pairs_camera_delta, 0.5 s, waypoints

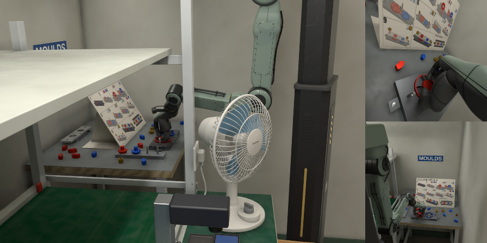R -93 81 1705, 3 96 28, -44 -24 86, 15, tips 23 33 129, 24 79 131, 8 54 76, -14 52 68. Base. Camera 1371, -3 -96 -27

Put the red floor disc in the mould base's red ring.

position x=+0 y=+4 z=+1 grip=+1 thumb thumb_x=+0 thumb_y=-1 thumb_z=+0 index index_x=+0 index_y=+1 index_z=+0 middle middle_x=+0 middle_y=+0 middle_z=+0 ring ring_x=+0 ring_y=+0 ring_z=+0
